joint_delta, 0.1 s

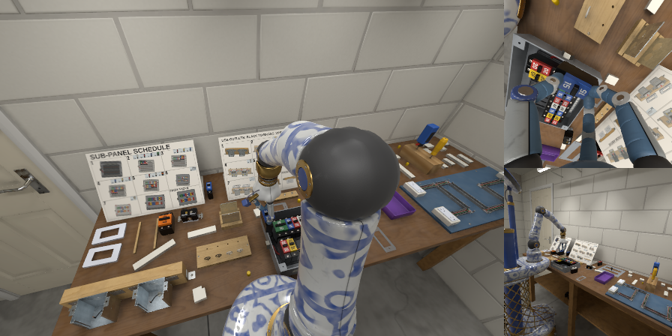R joints -2 8 -5 123 1 49 -4, 413 -19 1049, 0 0 -100, 100 -1 0, 27, tips 0 -48 149, 6 5 146, -6 5 146. Torso joints 593. Base. Camera 21 130 1624, 72 -18 -67, -25 -97 0

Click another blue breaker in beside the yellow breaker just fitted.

R543463471553494488431485t500528494i488483489m511482488
